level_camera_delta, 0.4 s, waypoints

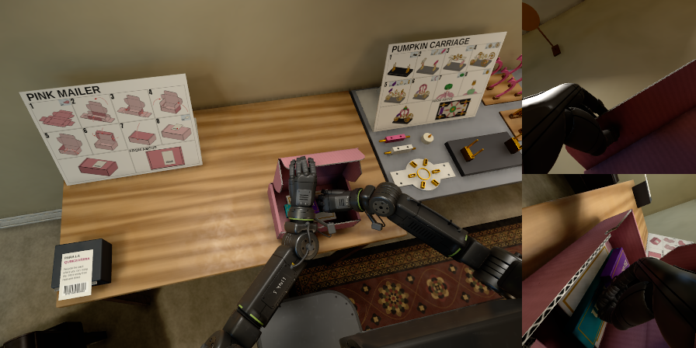R 255 881 325, -8 90 42, -98 0 -18, 0, tips 10 32 104, 18 37 102, 4 41 105, -10 42 102, -23 43 92. L 161 683 358, 9 29 95, 5 95 -29, 0, tips 13 -37 101, 17 -47 104, 1 -45 105, -10 -45 103, -23 -51 92. Base. Camera 925, 6 90 43, 100 -6 0

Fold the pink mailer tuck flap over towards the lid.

R503509500499500499501t501504499i501506503m500500500r500500500l500500500 L492516542502499500500t500486493i500512495m504513493r501508496l500502500 B500500500
